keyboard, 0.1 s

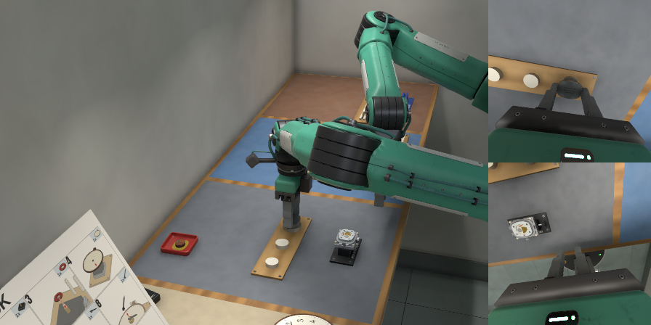R 283 728 1232, 0 100 0, 34 0 94, 22. L 83 783 1254, 0 100 0, 34 0 94, 47. Base. Camera 820, -2 45 89, 100 4 0

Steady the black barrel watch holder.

R> d6 r4 w14 L> d7 r10 s10 x11
